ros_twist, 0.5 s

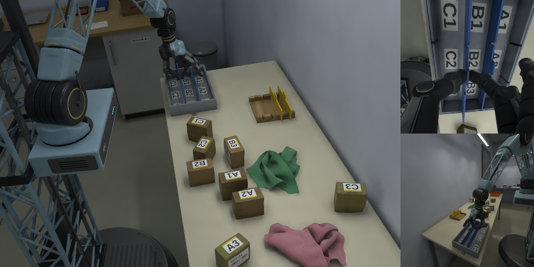R 388 602 105, 13 1 -99, 98 12 14, 0, tips 0 -11 175, 30 99 175, 0 9 177, -30 94 176. Camera 502 -1017 1019, -3 79 -61, 100 -4 -9

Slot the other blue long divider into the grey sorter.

twist: {linear: {x: 0.000, y: -0.002, z: -0.025}, angular: {x: 0.02, y: 0.01, z: 0.00}}
gripper: {position: 0.000}
thumb: {thumb_x: 0.000, thumb_y: 0.000, thumb_z: 0.000}
index: {index_x: 0.000, index_y: 0.000, index_z: 0.000}
middle: {middle_x: 0.000, middle_y: 0.000, middle_z: 0.000}
ring: {ring_x: 0.000, ring_y: 0.000, ring_z: 0.000}
